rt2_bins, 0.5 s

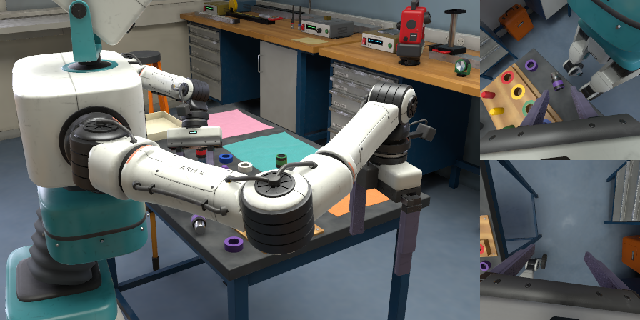R 485 -355 115, 0 0 -100, 0 -100 0, 128. L 290 109 36, -16 -49 -86, -91 41 -6, 56. Base. Camera -26 -1048 628, 32 86 -39, 93 -35 -2

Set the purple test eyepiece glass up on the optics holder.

0 128 128 128 128 128 128 0 128 125 124 107 149 164 138 128 128 128
